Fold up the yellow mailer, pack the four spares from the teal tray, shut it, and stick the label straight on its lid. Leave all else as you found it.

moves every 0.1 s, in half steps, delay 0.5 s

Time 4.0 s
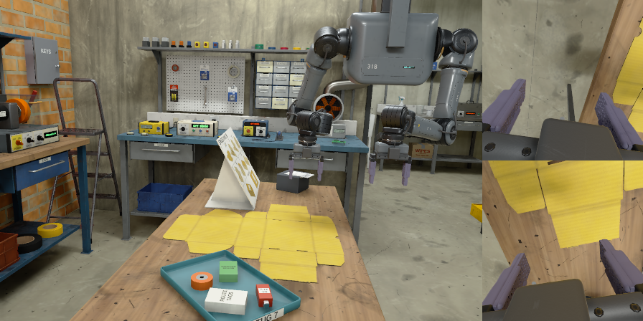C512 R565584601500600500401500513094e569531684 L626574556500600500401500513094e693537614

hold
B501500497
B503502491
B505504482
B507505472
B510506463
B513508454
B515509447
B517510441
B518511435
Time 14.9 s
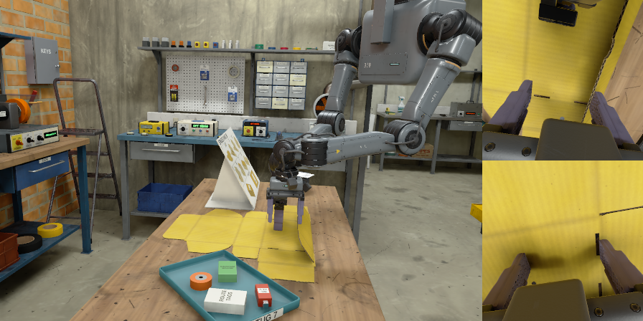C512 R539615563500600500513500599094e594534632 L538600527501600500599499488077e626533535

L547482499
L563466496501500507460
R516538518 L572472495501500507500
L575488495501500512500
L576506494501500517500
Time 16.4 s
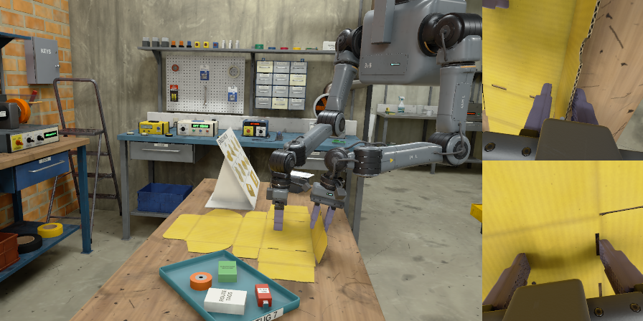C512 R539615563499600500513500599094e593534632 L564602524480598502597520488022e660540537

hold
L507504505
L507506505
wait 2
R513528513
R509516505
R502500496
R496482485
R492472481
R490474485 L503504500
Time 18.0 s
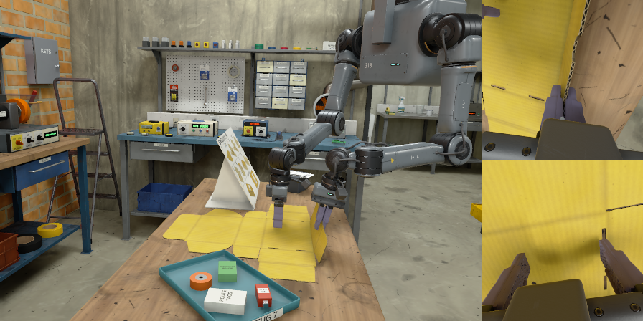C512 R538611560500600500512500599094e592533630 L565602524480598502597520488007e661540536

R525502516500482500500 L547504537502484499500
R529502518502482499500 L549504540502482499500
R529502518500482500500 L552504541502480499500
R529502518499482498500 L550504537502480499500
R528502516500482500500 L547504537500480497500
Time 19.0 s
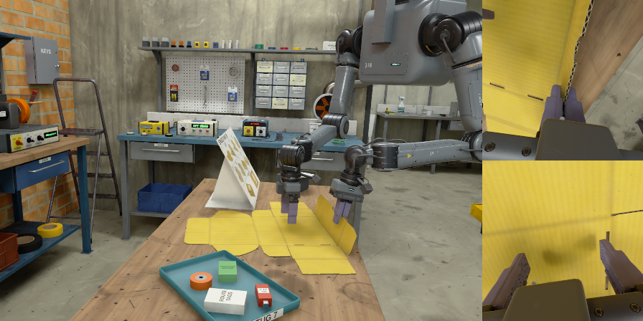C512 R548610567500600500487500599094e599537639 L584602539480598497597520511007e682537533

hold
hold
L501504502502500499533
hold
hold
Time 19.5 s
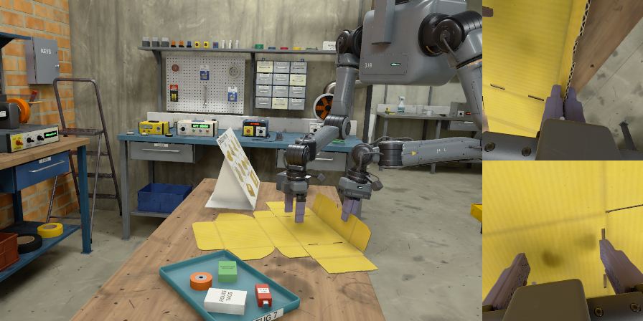C512 R552610569500600500478500597094e602538643 L591602544481598495596520522007e687534525

hold
hold
hold
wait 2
R500498500 L500498500
R499484498 L501486502
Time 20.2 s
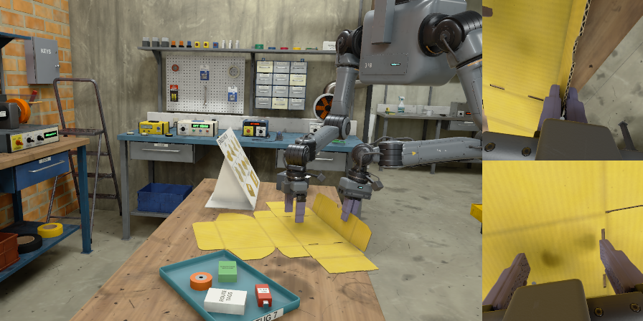C512 R552610569500600500477500597094e602538643 L591603545481598495596520522010e687534524

R497462500500502500500 L503472500
R497436500 L507452499
R500420500 L510436500
R500428500 L508446501
R500450500 L506464501
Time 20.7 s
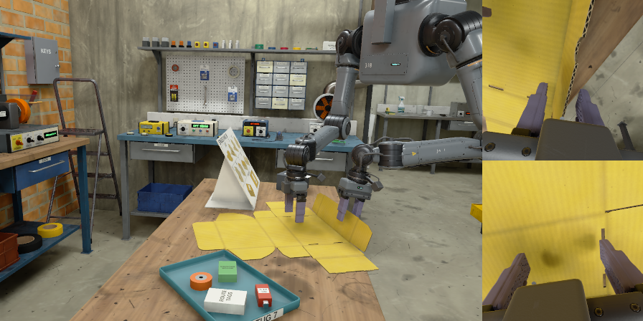C512 R552609569500600500477500597094e602538643 L591603545482598495596519522040e687534526

R500476500500500500500 L502482499
R500492500
hold
L498500501
hold
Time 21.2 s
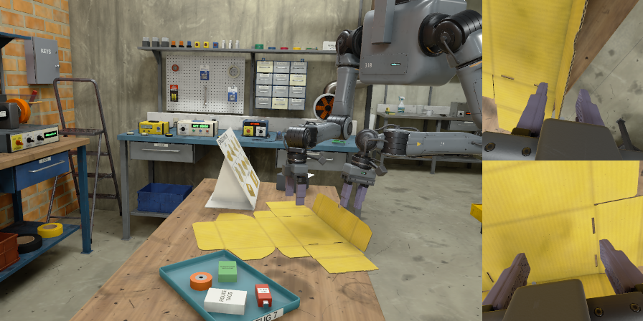C512 R552593569500600500478500598094e604539643 L593590545481598495596519522040e692534533

R500492500e502490496 L500490500e502490506
R500476500e502474496 L500474500e503474508
R500460500e502462499 L500460500e504462505
R500450500e502458499 L500452500e502458506
R502450499e502458499 L500452500e502458506
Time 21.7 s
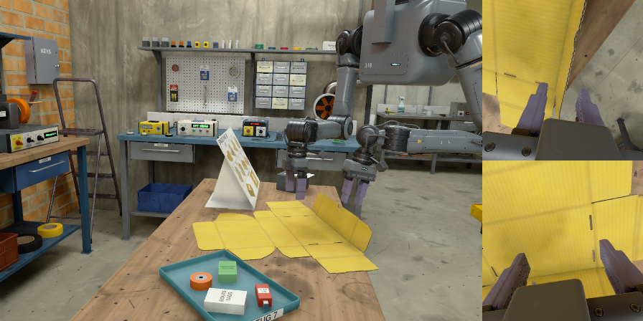C512 R552590569500600500478500598094e604539643 L593588545481598495596519522040e692534535

R500456500e500458500 L500456500500500500500e501458504
R500460500e500458500 L500458500e501458502
R500464500e500458500 L500462500e500458497
R500474500e498460501 L500476500e500460487
hold
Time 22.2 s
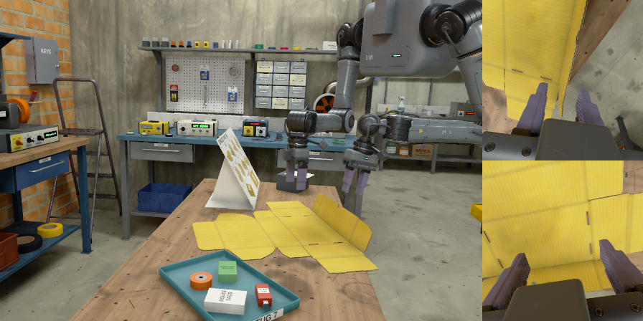C512 R552581569500600500478500598094e605532642 L593579545481598496596519522040e692527536

hold
hold
hold
L500498500
R504502505500500500468 L496502501500496500540
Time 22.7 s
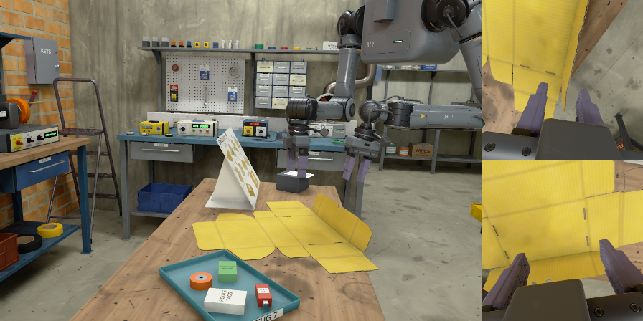C512 R552571569500600500478500598094e605520642 L593569545482598496596519522040e692516536

R514508517 L480514500503480498540
R527516537 L462530500505460493540
R545528567 L438548502510436490540
R561536587 L422562500510418487540
R568540597 L414566504512412486540
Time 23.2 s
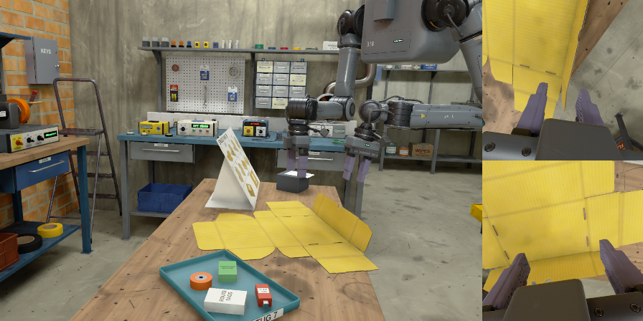C512 R552571569500600500478500598094e605520642 L593569545481598496596519522040e692515535

R567540595 L420568502510418487500
R567540595 L446576502508440491500
R567542595 L473584501503464495500
R567546592 L494592499502484499500
R557554580 L504590499500496500500
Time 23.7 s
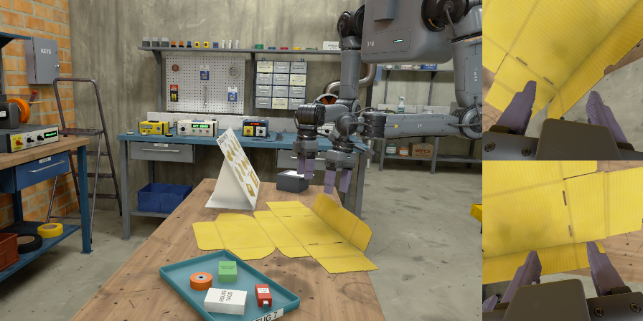C512 R562577583500600500478500598062e614522656 L581579545491599495577510564068e675520538

R538578549 L507574499
R517590522 L506552498
R504574505 L506530495
R503548500 L510518500
R503524500 L513516500
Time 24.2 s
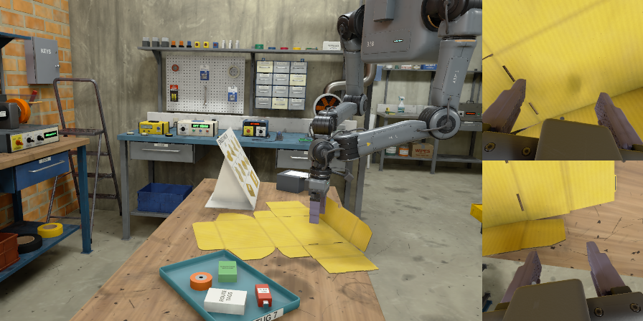C512 R582590611500600500478500598062e629517682 L568604546500600500538500593093e655522545

R500506500 L513516500
L516522500500500500500
L518528501
hold
hold
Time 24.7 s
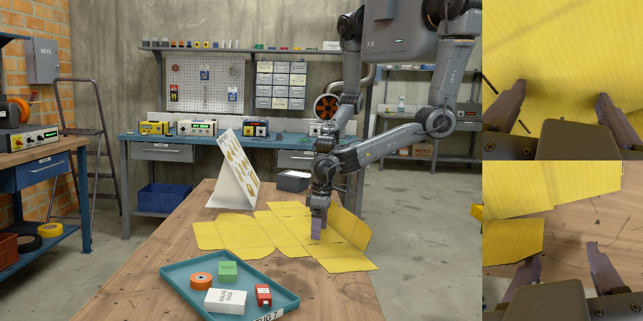C512 R586608615500600500478500598062e627516687 L570615546500600500538500593093e652521545

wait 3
R505498503
R507498505
hold
hold
R504504502
R504518499
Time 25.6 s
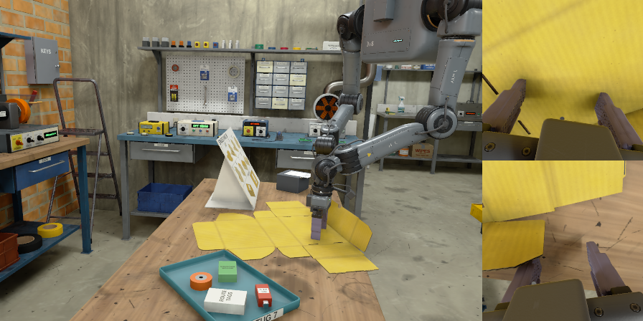C512 R585608615500600500478500598062e626516687 L570615546499600500538500593093e653521545

R498528497
R472520499
R443502499
R429488487
R429484471
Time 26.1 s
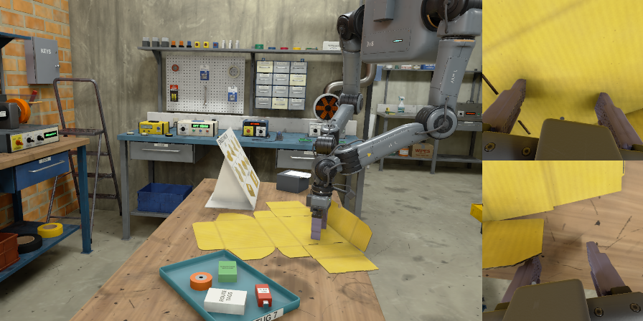C512 R586608616500600500478500598062e627516687 L570615546499600500538500593093e653521545

R440486453
R455490436
R474494424
R494500421
R522508427
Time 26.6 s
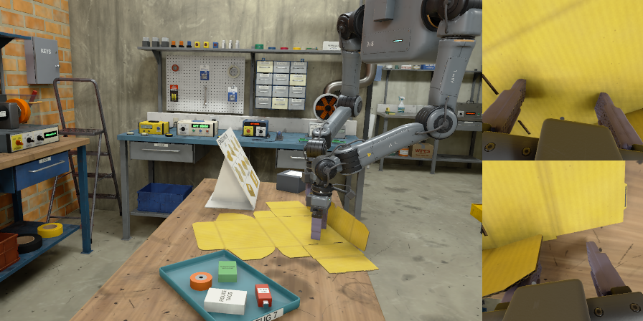C512 R577611614500600500478500598062e623518680 L570615546499600500538500593093e653521545

R543512438
R550514463
R538510483
R507502502
R478494517
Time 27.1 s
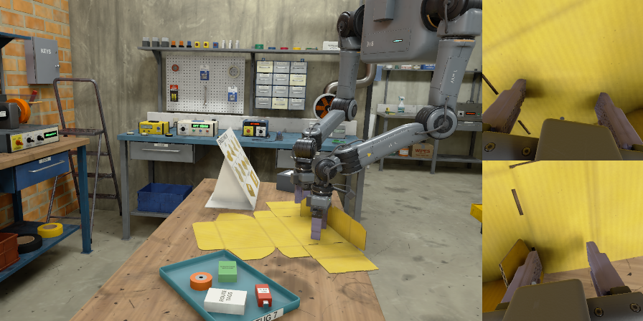C512 R564609596500600500478500598062e613522665 L570615546499600500538500593093e653521545

R461488538
R459488555
R470492569e508498537
R478496573500500500460
R459506552500500500460
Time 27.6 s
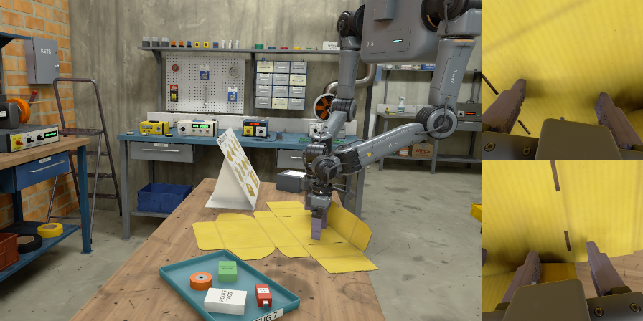C512 R571611587500600500478500598062e612522660 L570615546499600500538500593093e653521545

R432514523500500500460
R415512505
R417510501500500500460
R421506496500500500460
R425502495502500499470
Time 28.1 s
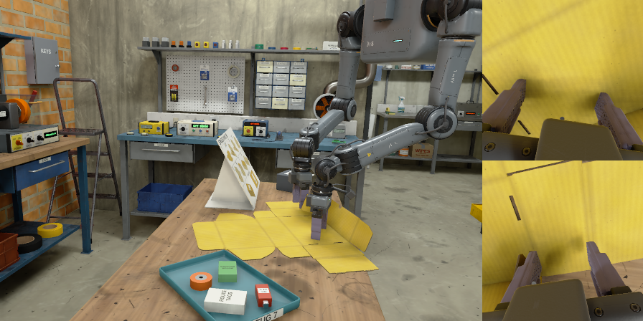C512 R561608601500600500478500598062e614521668 L570615546499600500538500593093e653521545

R429504494
R439508494
R465518494
R489524496
R505518493
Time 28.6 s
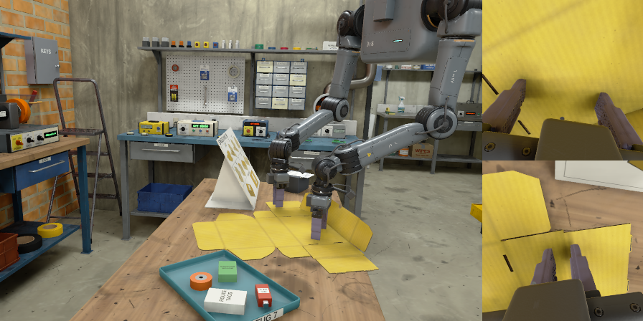C512 R539611604500600500478500598015e601521659 L570615546499600500538500593093e653521545

R509506488
R509502485
R507498487
R506488485
R508476484
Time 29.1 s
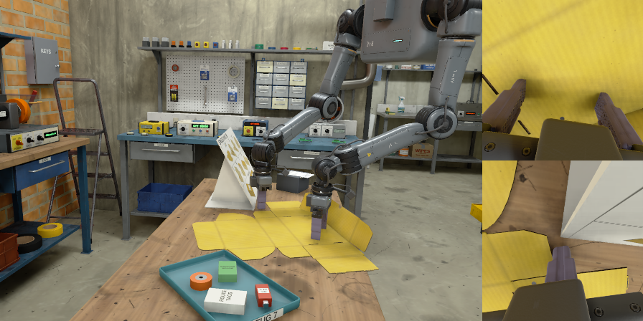C512 R526614602501600500478500598000e588517651 L570615546499600500538500593093e653521545

R510466480
R512458473
R515454460
R518454445
R523464429
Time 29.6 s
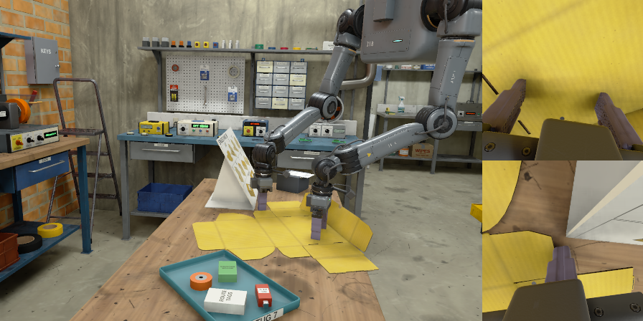C512 R526615600500600501479499598000e588517650 L570615546499600500538500593093e653521545

R526484416
R525514415 L518528501
R524544423
R517570451
R512562463
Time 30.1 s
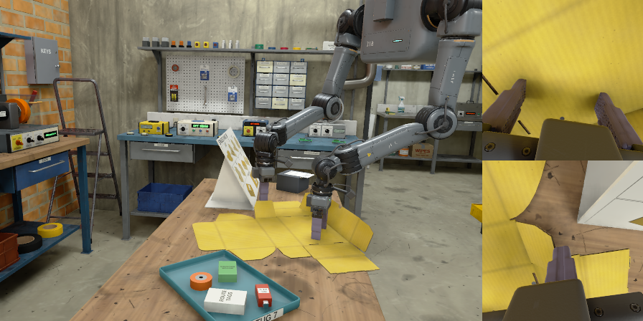C512 R528602594500600502478498598000e591518649 L570615546499600500538500593093e653521545

R508554478
R507540492
R504506502
R503470508
R502444522
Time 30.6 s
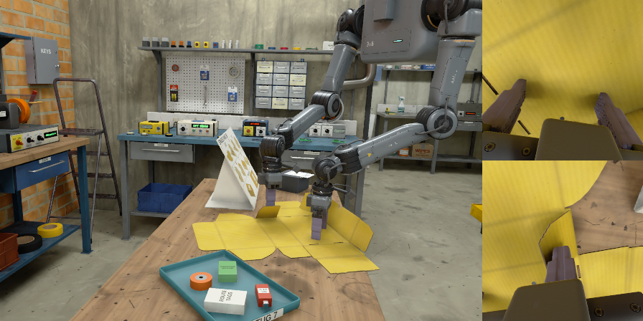C512 R532606574501600501478499598000e587514636 L570615546499600500538500593093e653522545

R499432534
R495444539500500500500
R494462535
R500480523
hold
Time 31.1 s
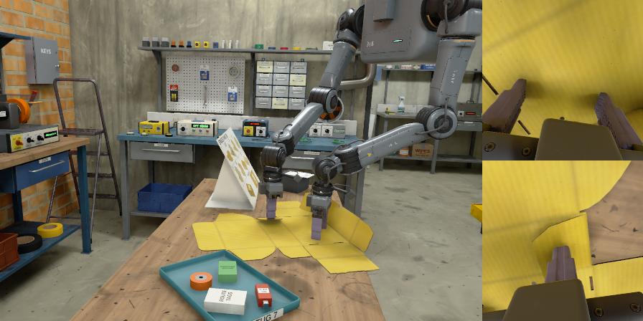C512 R533610571500600500478500598000e584512632 L570615546499600500538500593093e653521545

hold
hold
hold
hold
R503504500
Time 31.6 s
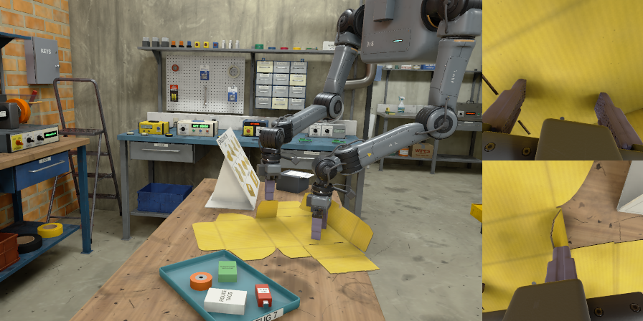C512 R531597579500600500478500598000e591517642 L570615546499600500538500593093e653521545

hold
hold
hold
L508514501
L498496501
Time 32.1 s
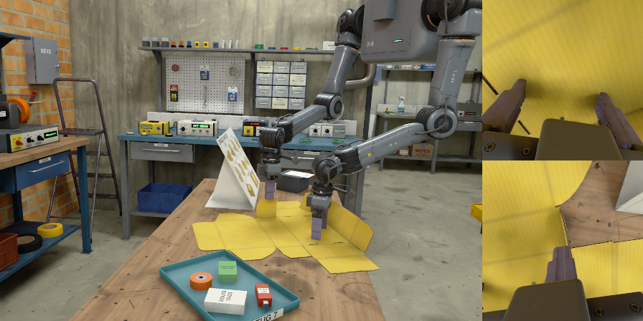C512 R531597579500600500478500598000e591517642 L570615546499600500538500593093e653521545

L488472501
R501500502 L477446500
R499488506 L483426498
R501472507500500500540 L496416498500500500469
R528470493500500500540 L511420494500496500500
R562476475500500500540 L525434483500490500500
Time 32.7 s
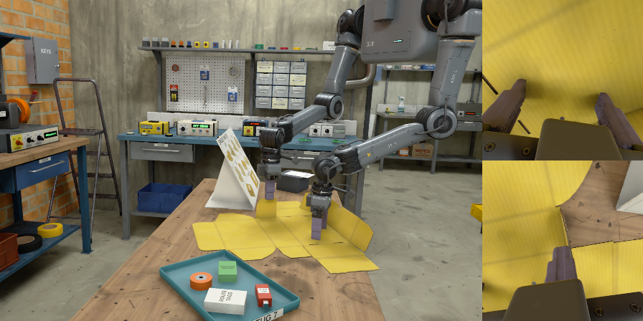C512 R531597579500600500478500598000e591517642 L570614546500600500538500593093e652522545

R589488458500500500540 L556464458499478498500
R601496451500500500540 L582490436500468497500
R604500451500500500540 L596502428502464499500
R595506456500500500540 L597504426500462500500
R566532474500500500540 L596504428500462500500
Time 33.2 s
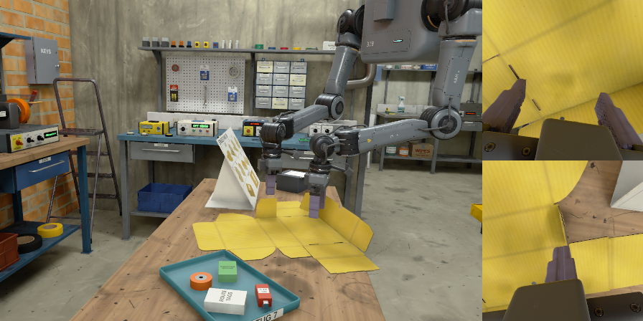C512 R533592579500600500478500598000e594518643 L567595545499600500537500593093e657522544

R534562489499500498540e492498493 L593504427500462500500
R514580502499500498531 L587510432499462498500
R505584506500500500500 L577520440499466498500
R502570506 L554552458500478500500
R501548504 L528582483
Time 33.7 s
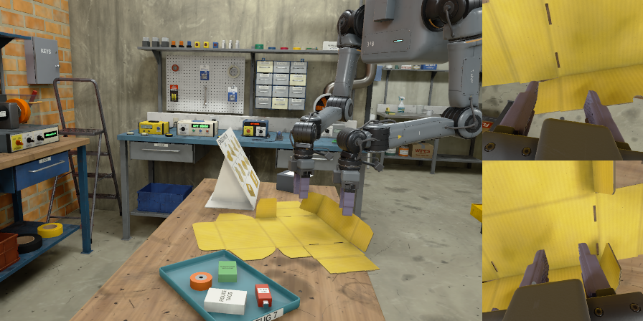C512 R559590567500600500478500598049e603520644 L588590529500600500509500600062e676520548

R501530504 L508576497
R502520506 L503552498
R505516509 L500526497
R506516511 L498508501
R507520512
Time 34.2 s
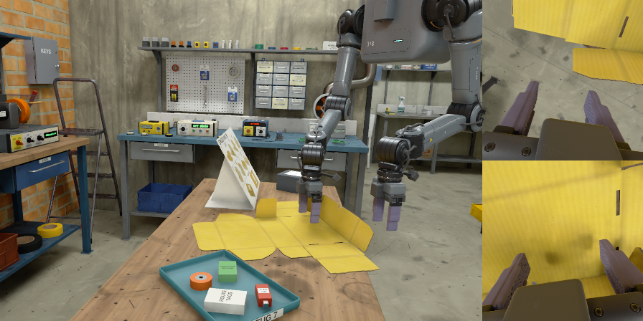C512 R564610566500600500478500598094e600519641 L610596512500600501478499598062e683517560

R507524515
R507526515
hold
hold
hold
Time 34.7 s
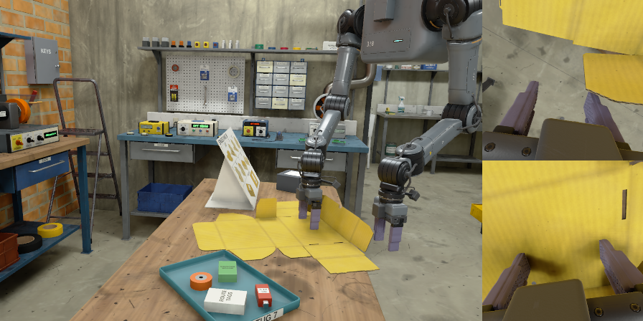C512 R565615567500600500478500598094e600519640 L611608511500600501478499597062e679518559

L501500502
L500498500
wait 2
L501500502
hold
L502502503
L501516504
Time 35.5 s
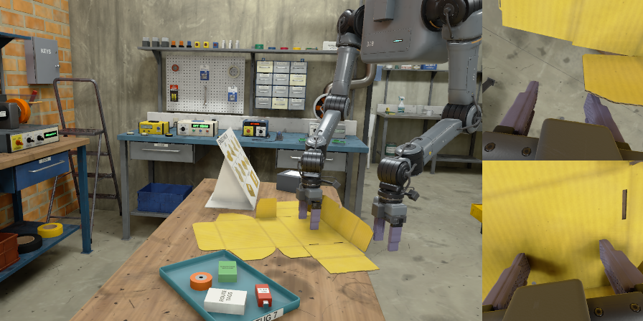C512 R565615567500600500478500598094e600519640 L611608511500600500478500598062e679518559

L494530505499498498500e485504497
L471522492e468508485
L446504479e454512470
L429488477e450512465
L424484494e451508467
L424484516
L427488537
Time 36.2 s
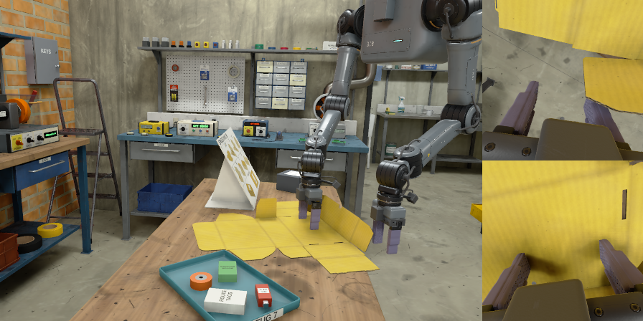C512 R565615567500600500478500598094e600519640 L610611511500600500477500597062e678519559

L438494556
L453500570
L482508578
L508516578
L522518561
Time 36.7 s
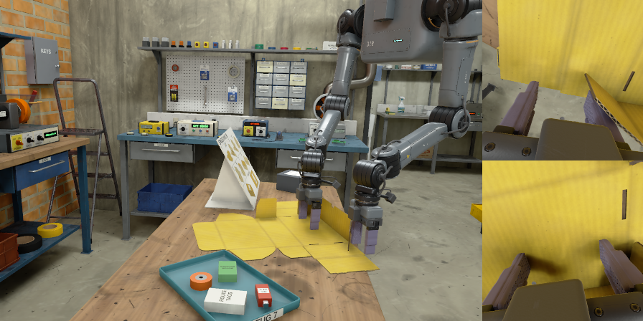C512 R565615567500600500478500598094e600519640 L591609509501600500477500597062e665521550

L524512537
L508502507
L487494480
L477486452
L485484435
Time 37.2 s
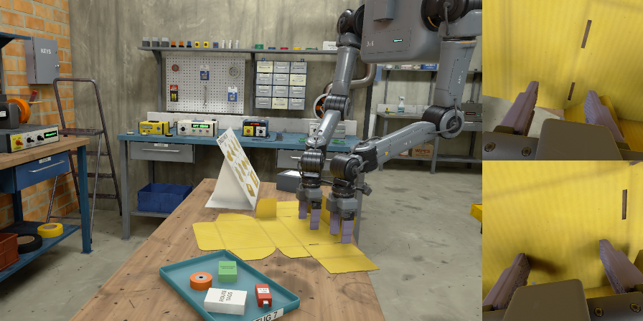C512 R565615567500600500478500598094e600519640 L582610527501600500477500597062e661521552

L502490428500500500500
L513496429500500500460
L490504439500500500460
L451512450500500500460
L427514458
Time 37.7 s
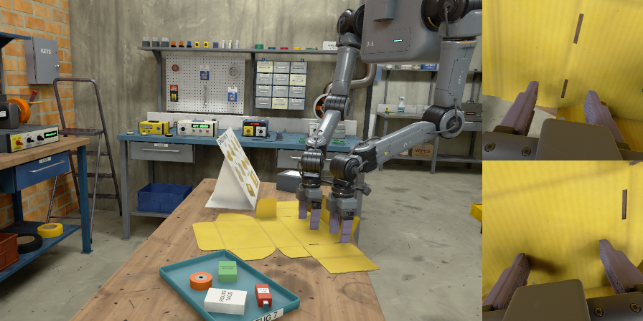C512 R565615567500600500478500598094e600519640 L581610526500600500477500597062e661521551

L423512464500500500460
L425508469500500500460
L427504471498500501469
L432502475
L440506478500500500500
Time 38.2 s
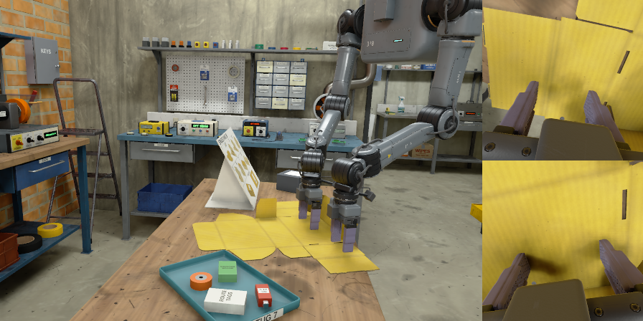C512 R565615567499600500478500598094e600519640 L576610508500600500477500597060e652521545

L461516490
L486526501
L500522513
L498508517
L498502520
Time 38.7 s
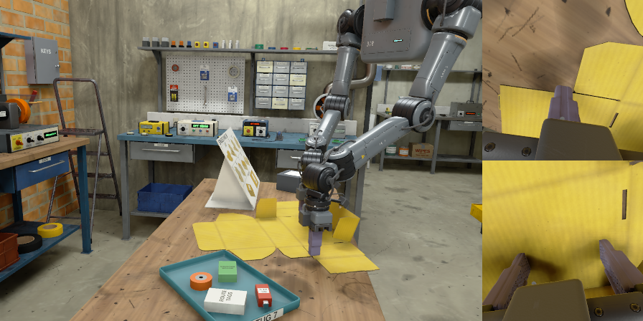C512 R565615567500600500478500598094e600519640 L556611499500600500477500597000e628515534

L501500517
L500490516
L501480517
L499470521
L498462530
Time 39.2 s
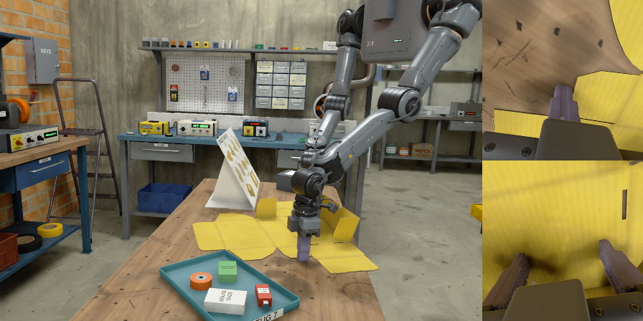C512 R565615567500600500478500598094e600519640 L549615499500600500477500597000e617508529

L495456542
L492456557
L488466573
L487484587
L485514591
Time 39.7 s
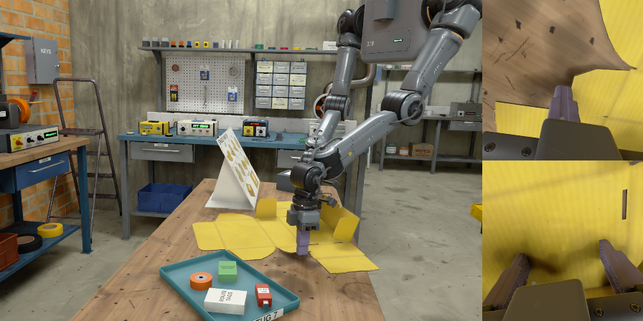C512 R565615567500600500478500598094e600519641 L549610500500600499477501597000e621511532

L485540585
L487546561
L492554545
L497554525
L500542513
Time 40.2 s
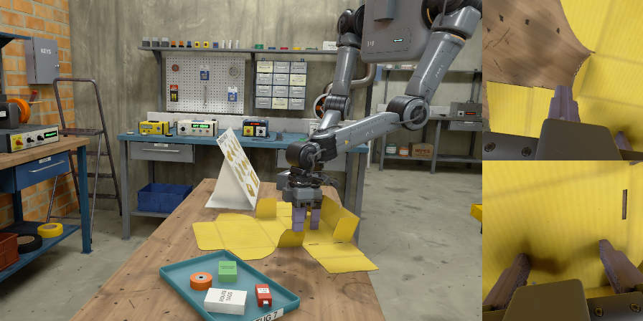C512 R565615567500600500478500598094e600519641 L547599510500600498477502597000e628515540

L502508503
L505474496
L508448484
L511432471
L511440469
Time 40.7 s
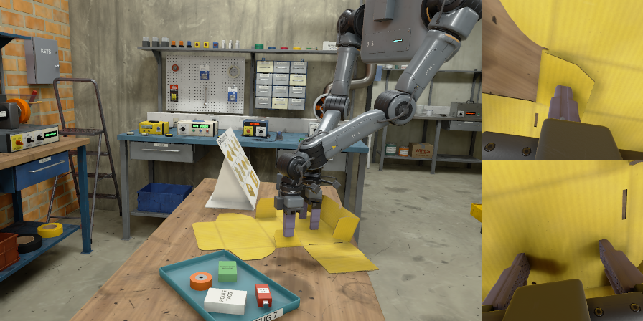C512 R565615567500600500478500598094e600519640 L543611528500600500477500597000e619511544

L511458471
L508478481
hold
hold
hold
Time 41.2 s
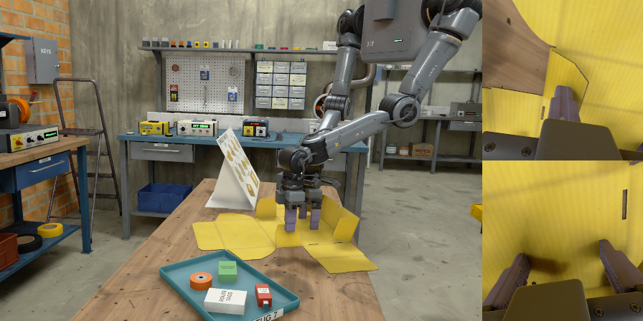C512 R565615567500600500478500598094e600519640 L543603525500600500477500597000e625514544

hold
hold
L503502500
hold
L501502502
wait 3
L502480496
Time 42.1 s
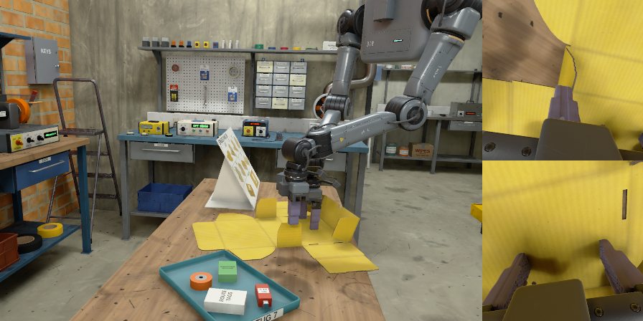C512 R565615567500600500478500598094e600519640 L545597520500600500477500597000e628515542

L500462487500506500540
L500470487500534500540
L501486494500566500540
L503496500502584499540
L503500500502590499540
L501502502500592500540
L501504502500594500540
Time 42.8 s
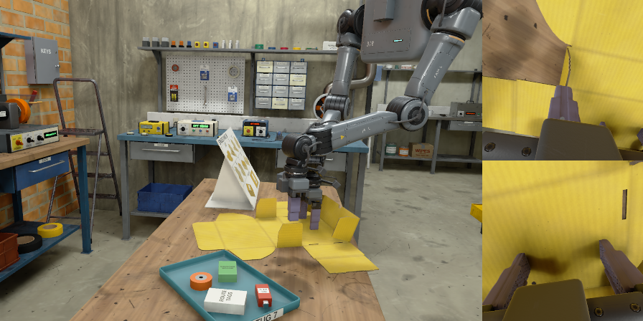C512 R565615567500600500478500598094e600519640 L544593519500600500479500598000e629515541

L503504500502594499540
L503502500502588499536
L503502500501574502500e499498488
L502502503501556502500
L502502503500530500500
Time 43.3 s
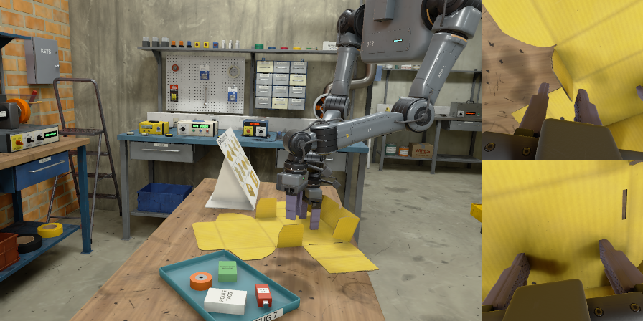C512 R565615567500600500478500598094e600519640 L544591518500600499552500585043e631516536

hold
hold
hold
L504514502
L504530502
